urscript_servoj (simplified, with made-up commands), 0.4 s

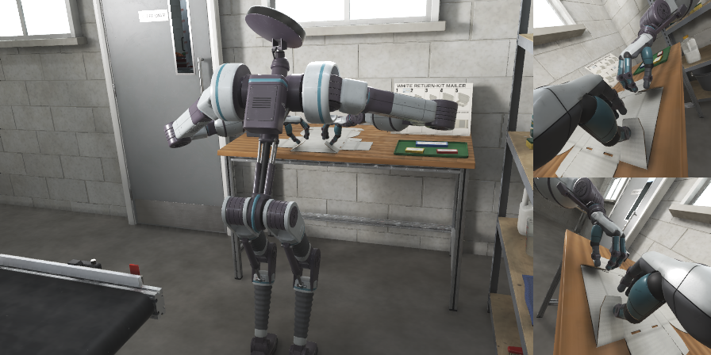R joints 88 62 -79 121 71 -21 0, 638 -76 881, 22 38 -90, 47 77 44, 29, tips 21 33 153, 30 82 154, 6 83 154. L joints 63 55 -48 123 65 -36 -4, 635 68 881, 23 -37 -90, -50 75 -43, 28, tips 21 -34 153, 30 -82 155, 6 -82 154. Torso joints 414. Base. Camera -1723 -639 1519, 88 34 -33, 34 -94 -5
right: servoj([1.5415, 1.0834, -1.3710, 2.1168, 1.2362, -0.3628, -0.0080])
right: rq_move(194)
right: set_thumb([0.021, 0.033, 0.153])
right: set_index([0.030, 0.082, 0.154])
right: set_middle([0.006, 0.083, 0.154])
left: servoj([1.0949, 0.9522, -0.8320, 2.1452, 1.1383, -0.6332, -0.0649])
left: rq_move(195)
left: set_thumb([0.021, -0.034, 0.153])
left: set_index([0.030, -0.082, 0.155])
left: set_middle([0.006, -0.082, 0.154])
set_torso([0.414])
set_base([0.000, 0.000, 0.0000])

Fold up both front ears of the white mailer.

right: servoj([1.4062, 1.0406, -1.2401, 2.1473, 0.9268, -0.4574, 0.2693])
right: rq_move(195)
right: set_thumb([0.021, 0.034, 0.153])
left: servoj([1.0439, 0.8994, -0.8033, 2.1719, 0.9176, -0.6884, 0.1206])
left: rq_move(196)
left: set_thumb([0.022, -0.035, 0.153])
set_torso([0.413])
set_base([0.000, 0.000, 0.0003])
